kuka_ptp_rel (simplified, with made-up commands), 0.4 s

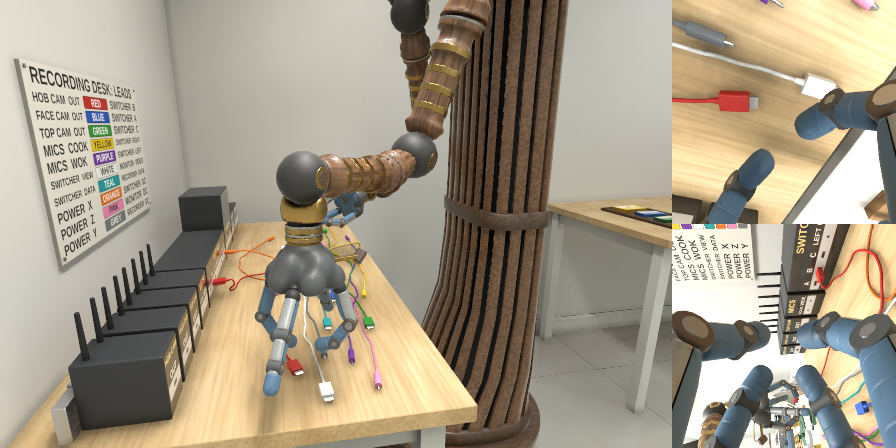R joints -54 -36 5 107 -113 -21 -14, 442 -5 175, 85 50 -15, -45 56 -69, 38, tips 0 -29 179, 29 0 179, 0 28 179, -28 0 179. L joints -13 16 60 88 -15 -91 -71, 527 567 72, 4 7 -100, -92 38 -1, 31, tips 0 25 163, 146 0 157, 0 -25 163, -146 0 157. Torso joints 599. Base. Camera 556 1164 436, -14 -96 -25, -99 15 -3

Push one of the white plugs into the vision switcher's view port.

R: GRIP(38.2)
L: PTP_REL {A1 8.34, A2 5.91, A3 2.45, A4 -6.64, A5 -4.52, A6 0.87, A7 7.29}
